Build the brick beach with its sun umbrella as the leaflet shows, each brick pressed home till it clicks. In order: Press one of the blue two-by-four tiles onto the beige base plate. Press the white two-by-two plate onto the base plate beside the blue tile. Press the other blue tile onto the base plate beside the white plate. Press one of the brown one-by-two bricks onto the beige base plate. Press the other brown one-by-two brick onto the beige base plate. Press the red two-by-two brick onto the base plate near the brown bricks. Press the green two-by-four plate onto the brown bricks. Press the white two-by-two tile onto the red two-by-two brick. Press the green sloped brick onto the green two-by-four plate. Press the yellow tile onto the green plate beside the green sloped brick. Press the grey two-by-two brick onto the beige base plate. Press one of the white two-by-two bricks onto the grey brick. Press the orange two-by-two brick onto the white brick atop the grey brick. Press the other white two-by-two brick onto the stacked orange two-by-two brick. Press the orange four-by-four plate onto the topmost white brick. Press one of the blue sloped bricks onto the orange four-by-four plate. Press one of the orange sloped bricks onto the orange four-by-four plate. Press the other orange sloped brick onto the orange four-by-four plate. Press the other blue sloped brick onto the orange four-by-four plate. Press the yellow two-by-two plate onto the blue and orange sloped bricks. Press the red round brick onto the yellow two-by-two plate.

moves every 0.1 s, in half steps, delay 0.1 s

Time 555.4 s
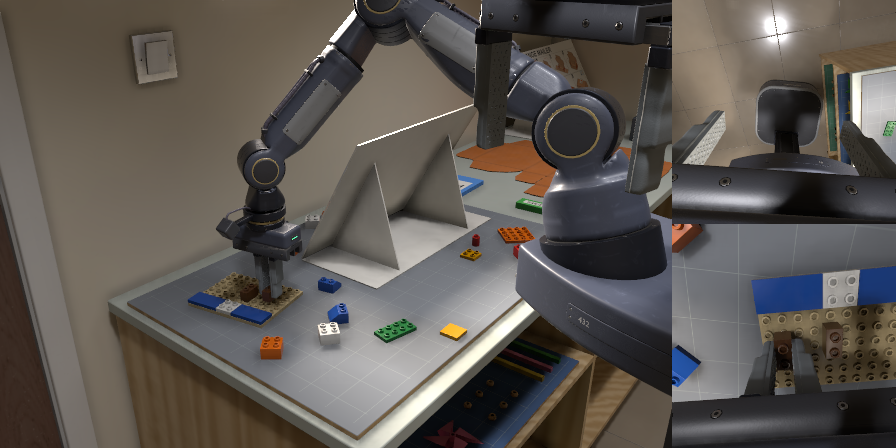C523 R468638496500600500414500551014e521522512 L536536356500600500445500583110e614483361

hold
hold
R502506500
R502514502
R500510500
R498502498
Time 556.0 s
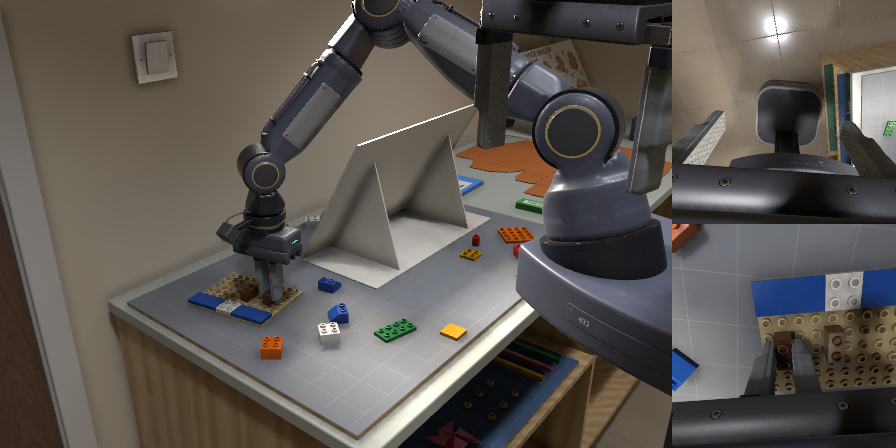C523 R468639496500600500414500550014e520524511 L536536356500600500445500583110e614483361

R500500496
hold
R504500498
R506500500
R506504500
